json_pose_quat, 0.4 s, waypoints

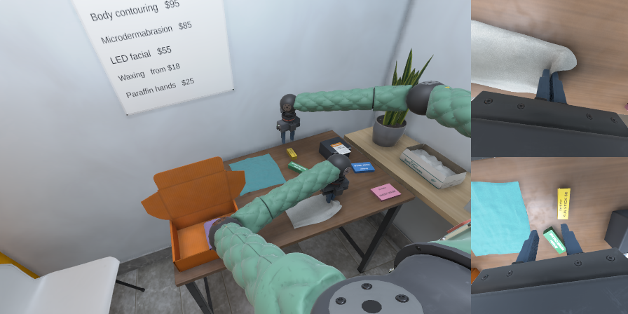R 925 -195 141, 0 0 -100, 4 -100 0, 42. L 569 -190 32, 0 1 -100, -15 -99 -1, 3. Base. Camera 100 354 856, 74 -22 -64, -38 -92 -12
{"right": {"position": [0.925, -0.195, 0.141], "rotation": [0.002, -1.000, -0.018, 0.000], "gripper": 0.042}, "left": {"position": [0.569, -0.190, 0.032], "rotation": [0.004, -0.997, 0.078, -0.001], "gripper": 0.003}, "base": [0.000, 0.000, 0.000]}

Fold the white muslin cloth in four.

{"right": {"position": [0.924, -0.196, 0.142]}, "left": {"position": [0.572, -0.176, 0.085], "rotation": [0.002, -0.997, 0.074, 0.002], "gripper": 0.000}}
